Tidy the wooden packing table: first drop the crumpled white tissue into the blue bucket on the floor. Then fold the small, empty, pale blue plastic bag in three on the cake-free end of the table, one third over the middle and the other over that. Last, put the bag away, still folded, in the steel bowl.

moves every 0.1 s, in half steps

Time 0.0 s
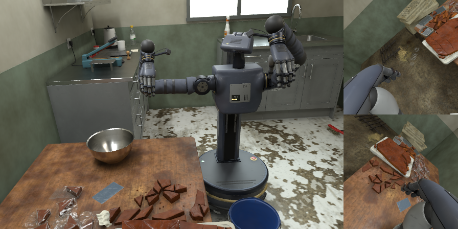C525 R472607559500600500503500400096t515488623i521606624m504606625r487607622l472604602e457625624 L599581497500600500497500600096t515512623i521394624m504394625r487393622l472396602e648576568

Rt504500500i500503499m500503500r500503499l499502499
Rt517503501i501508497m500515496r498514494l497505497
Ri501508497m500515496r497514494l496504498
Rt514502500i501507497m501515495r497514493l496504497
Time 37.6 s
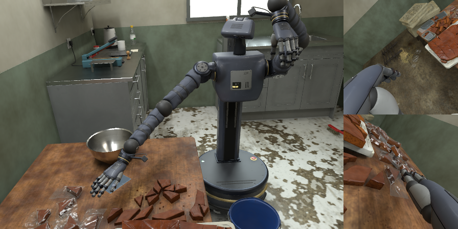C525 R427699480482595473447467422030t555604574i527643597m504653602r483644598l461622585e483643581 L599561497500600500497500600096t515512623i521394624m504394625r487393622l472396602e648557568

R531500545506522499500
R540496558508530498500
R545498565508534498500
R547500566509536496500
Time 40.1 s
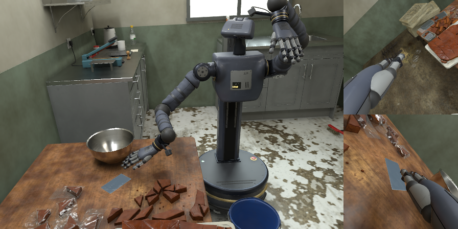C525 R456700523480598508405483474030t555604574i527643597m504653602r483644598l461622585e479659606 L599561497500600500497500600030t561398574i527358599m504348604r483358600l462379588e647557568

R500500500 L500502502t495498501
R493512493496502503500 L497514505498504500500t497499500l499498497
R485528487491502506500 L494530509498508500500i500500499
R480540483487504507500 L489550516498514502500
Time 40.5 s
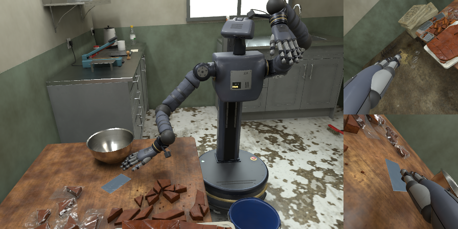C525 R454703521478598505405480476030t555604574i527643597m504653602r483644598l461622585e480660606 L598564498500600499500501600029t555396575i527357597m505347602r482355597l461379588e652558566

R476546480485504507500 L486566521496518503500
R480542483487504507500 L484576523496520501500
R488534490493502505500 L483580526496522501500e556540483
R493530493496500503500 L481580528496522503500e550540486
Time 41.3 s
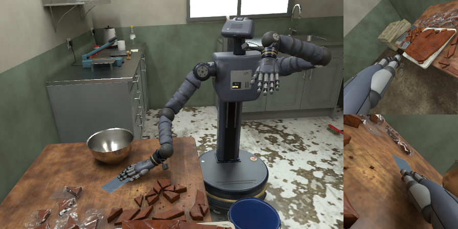C525 R449718517474596497406474480030t555604574i527643597m504653602r483644598l461622585e485664604 L590598509496600493531508595029t555396575i527357596m505347602r482355597l461380588e673577559

hold
hold
Rm500499502
L500500500
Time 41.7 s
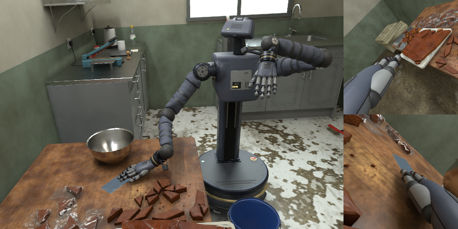C525 R449718517473596496406473481031t555604574i527644597m504655601r483644598l461622585e486664604 L589600510496600493533508594029t555396575i527357596m505347602r482355597l461379588e674578559

Ri499500500m500498502
Rm500498502
Rm500498502
Rm500497503
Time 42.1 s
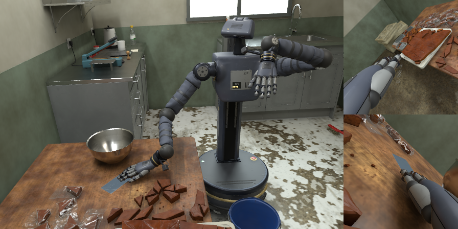C525 R449718517473596496406473481031t555604574i526644597m504654601r483644598l461622585e486664604 L589600510496600493533508594029t555396575i527357596m505347602r482355597l461379588e674578559

R505500507500498500500 L497516505498504500500
R512500522500492500500i501500500 L489548514496514503500
R522502539500486498500 L484572523496520503500
R531502555500478498500m500498503 L481580526496522501500
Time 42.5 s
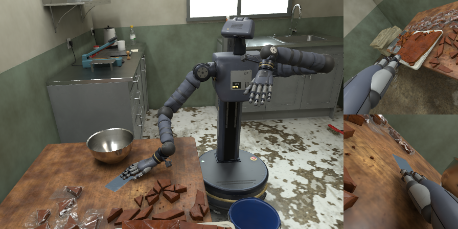C525 R453718523473596494408473473030t555604574i527644597m505654601r483644598l461622585e483664611 L587611513494599491543511590029t555396575i527357596m505347602r482355597l461379588e677584558

R538502568502472500500 L481582526494522501500e519544494
R539502574502470500500 L481582528494522503500e520544496
R541500576500466498500m499497503 L481580528496522503500
R540500572500464498500e451436575 L483580526496522503500
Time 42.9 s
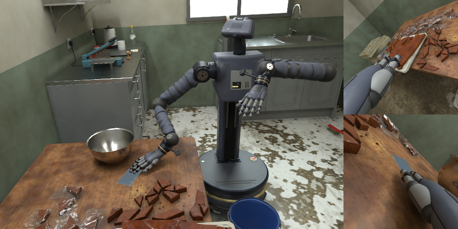C525 R462718539475596488417472451030t555604574i527644597m504653602r483644598l461622585e474657630 L582629519491599489557515581029t555396575i527357596m505347602r482355597l461379588e680594556

R537502566502464498500 L481580526494524503500
R534502559502464498500 L483580526494524503500
R530502551502464498500 L485582525496524503500
R527502544502464498500m501497503 L487582527497524507500e515550505
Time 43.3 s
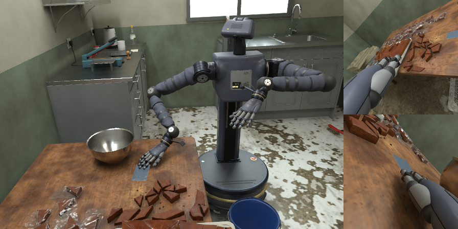C525 R469718551479596482433473431030t555604574i527644597m503654602r483644598l461622585e465642641 L578647525486598487571519568029t555396575i527357596m505347602r482355597l461379588e683606556

R524502538500464500500 L489582529495526507500e518550509
R523502532500464500500 L489580529495526507500
R519502527502464498500e484442501 L489580529498526509500
R517502523502464498500e485446499 L491582528498528509500
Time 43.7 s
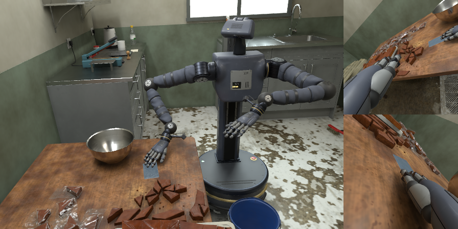C525 R474718558485596477455472415030t555604574i527644597m504653602r483644598l461622585e461629644 L576665531478597488582525552029t555396575i527357596m505347602r482355597l461379588e686618558

R516502521502464500500e491460508 L491582528498528509500
R516504519502464500500e498476519 L491582528498526509500
R513502516500462498500m501497504e504488534 L489580529495526507500
R511502514500464498500e513506548 L489580529495526507500
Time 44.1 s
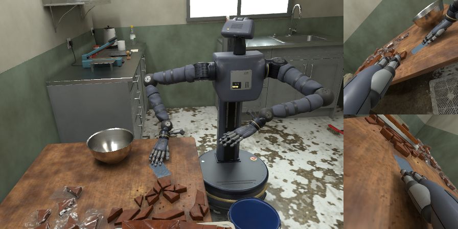C525 R478718561491596474477472407030t555604574i527644597m504654601r483644598l461622585e461623648 L574681537471595490588530536029t555396575i527357596m505347602r482355597l461379588e687627561

R511502512502464500500e518516550 L490580531498528509500
R510502510502464500500 L489582529498528509500
R509502506500464500500m502496504 L489580527496526509500
R511502504500464500500 L486580525497524507500l500500499
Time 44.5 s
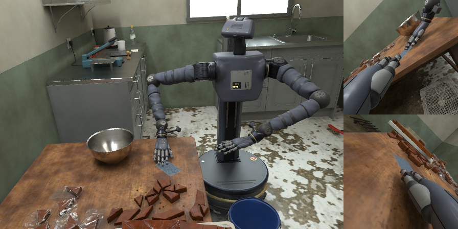C525 R481718563500596472506472404030t555604574i527644597m504654602r483644598l461622585e464627658 L571701544463593495592538514029t555396575i527357596m505347602r482355597l461379587e682630559

R511502502502464500500m502496504 L484580521497522507500
R510502500502464500500m501497504 L478580514497516505500l500500499
R509502496500464500500e516534509 L471578510498510502500l499497496
R511502496500462500500e513534502 L468572504
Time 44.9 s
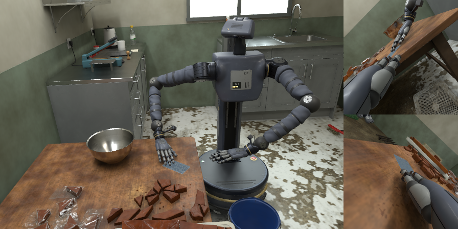C525 R484718564506596473529472409030t555604574i527644597m505654602r483644598l461622585e468633662 L566716547460591498591540503029t555396575i527357596m505347602r482355597l461381590e669633556

R513502493502462502500e506528489 L469560500500502500500
R514502489502464502500m501497503e497520476 L477544496
R516502487502464500500 L485528497
R518502486502464500500 L494514499
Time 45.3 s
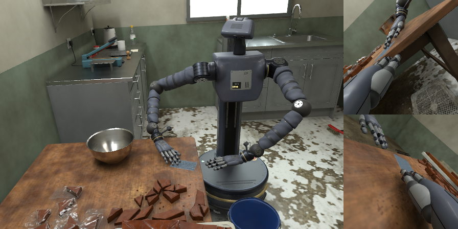C525 R488718561514596476556472422030t555604574i527644597m505654602r483644598l461622585e469639659 L561727547460591498591540502029t555396575i527357596m505347602r482355597l461379588e660640557

R517502484502466502500m501496504
R517502484502468502500
R516502487502472502500
R512502489502478502500
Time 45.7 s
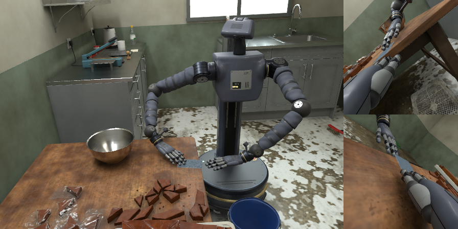C525 R492718558519596480573472437030t555604574i527644597m505654601r483644598l461622585e466640650 L561727547460591498591540502029t555396575i527357596m505347602r482355597l461379588e660640558

R509502492502486502500m501496505
hold
R502502500500498500500
R500502500m500496505
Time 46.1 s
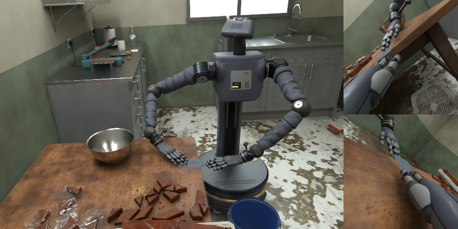C525 R493718558521596480576472441030t555604574i527644597m505653602r483644598l461622585e466641647 L561727547460591498591540502029t555396575i527357596m505347602r482355597l461379588e660640558

hold
Rm500497503 L498500498
Rm500495505 L493498495500502500500
Rm500496504 L488498492500506500500
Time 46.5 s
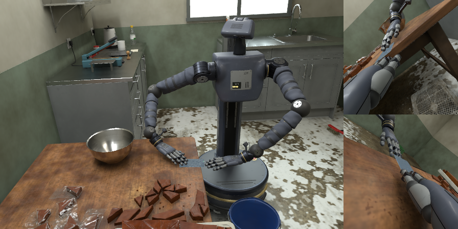C525 R493718558521596480576472441030t555604574i527644597m505653603r483644598l461622585e466641647 L560727546459591499591541501029t555396575i527357596m505347602r482355597l461379588e658640557

Rm500497503 L484500491500508500500
L482496489500508500500
L482490489500508500500e473486495
L486482492e489488496
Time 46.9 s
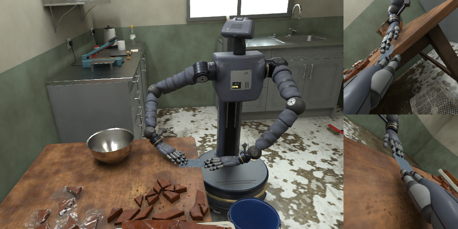C525 R493718558521596481576472441030t555604574i527644597m505653602r483644598l461622585e466641647 L556726544459591501591541496029t555396575i527357596m505347602r482355597l461379588e651636555

L493476497500502500500e503488495
L496472499e511488496
L496470501e516490497
R500502500502500502500 L494472499e511488496
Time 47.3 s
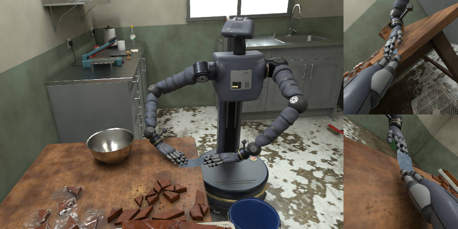C525 R493718558520596480575472441030t555604574i527644597m505653602r483644598l461622585e466641647 L555720544460591501591541495029t555396575i527357596m505347602r482355597l461379588e653633555

L488474500e501486496
Rm499496504 L484476501e493488495
L482480501
L486488501
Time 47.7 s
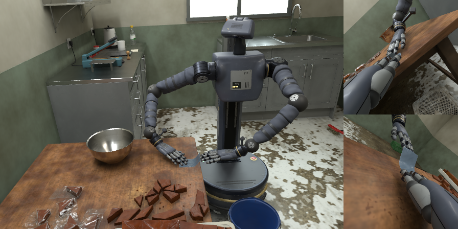C525 R493718558520596481576472441030t555604574i527644597m504654601r483644598l461622585e466641647 L551715544459591501591541495029t555396575i527357596m505347602r482355597l461379588e652631554

L490492500
Rm499496505 L494494499
hold
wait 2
L498500500
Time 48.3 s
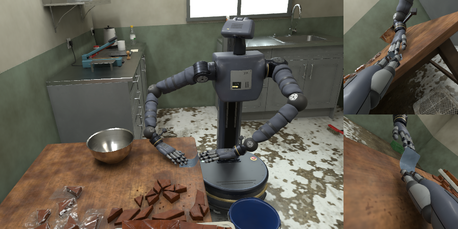C525 R493718558520596481576472441030t555604574i527644597m504654602r483644598l461622585e466641647 L550714544459591501591541495029t555396575i527357596m505347602r482355597l461379587e651630553

L494500501
L488498500l500500499
L484496501
Rm500495505 L482498501l500500499
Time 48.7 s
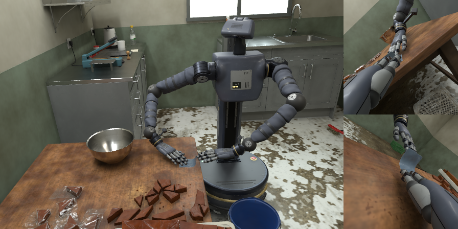C525 R493718558521596481576472441030t555604574i527644597m504654602r483644598l461622585e466641647 L548713545459591501591541495029t555396575i527357596m505347602r482355597l461380589e649630553

L482502499l499497496
L482508499
L484512501e487518507
L488514502e493520507
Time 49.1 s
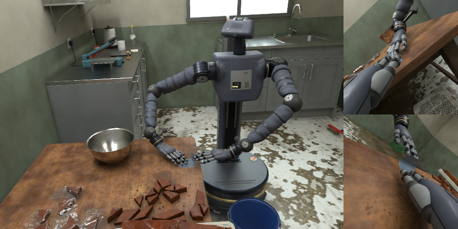C525 R493718558521596481576472441030t555604574i527644597m504653602r483644598l461622585e466641647 L544715545460591501591541495029t555396575i527357596m505347602r482355597l461380589e646632554

L494512499e495516505
L496510499e497512505
L498506498e501512504
Le500506502
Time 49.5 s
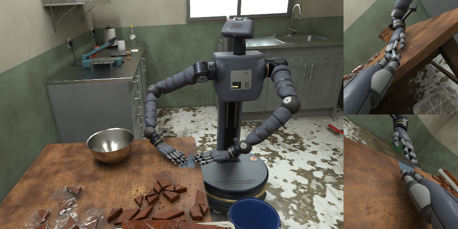C525 R493718558521596481576472441030t555604574i527644597m504653602r483644598l461622585e466641647 L543717545459591501591541495029t555396575i527357596m505347602r482355597l460380588e645635555

hold
hold
hold
L498504500
L500508500
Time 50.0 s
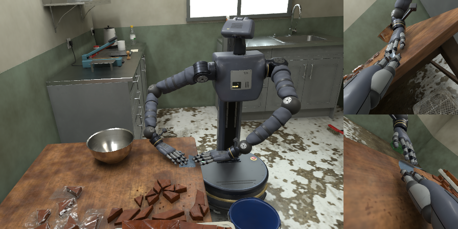C525 R493718558521596481576472441030t555604574i527644597m504653602r483644598l461622585e466641647 L543717545459591501591541495029t555396575i527357596m505347602r482355597l460379588e645635556

L502510502
L504510499e507514505
L506510499e507516505
L506510499e507512505
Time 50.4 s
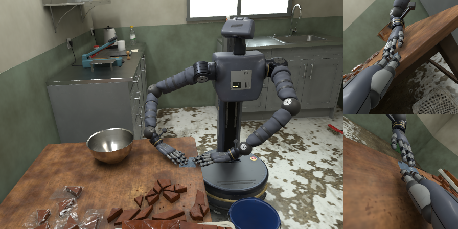C525 R493718558521596481576472441030t555604574i527644597m504653602r483644598l461622585e466641647 L543719545459591501591541495029t555396575i527357596m505347602r482355597l460379588e645638556

Rm499496505 L506508499e507510503
L506510499e505510503
L504510499e503512504
L502510500e501512506
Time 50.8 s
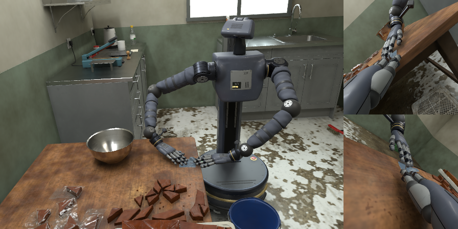C525 R493718558521596481576472441030t555604574i527644597m504654602r483644598l461622585e466641647 L545721545459591501591541495030t555396575i527357596m505346601r482355597l460379588e646640557

L502510500e501510506
L502508500i500501501m499501502e501508504
Rm500497504 Li500501502m499502503
Ll500498497
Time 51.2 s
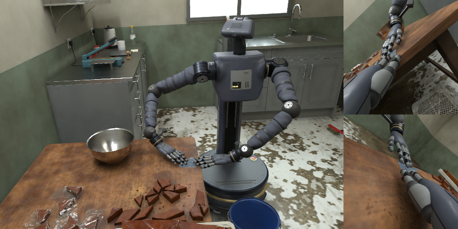C525 R493718558521596481576472441030t555604574i527644597m504654602r483644598l461622585e466641647 L545722545459591501591541495031t555396575i527356595m504345599r482354597l460379587e647642558

Rm500497503 L500504500502500498500m500503504l500498497
Rm500496504 Lm500504505l500498496
Rm500495505 Li500501501
Rm500497503 Lm499504505
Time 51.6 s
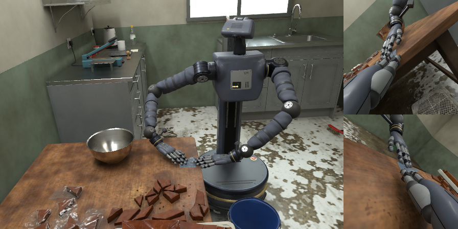C525 R493718558521596480575471441029t555604574i527644597m504652604r483644598l461622585e466641647 L545722545458591502591542495031t555396575i527356596m505345600r482354597l461379587e647642558

Li500501501m499505506l499500500
Rm500498502 L500500500i500502502r500501501
Rm500498501 L500496500
Rm500498501 L502496500i500502502m500505506l500499499
Rm500498501 L504498499i500500501e506500499
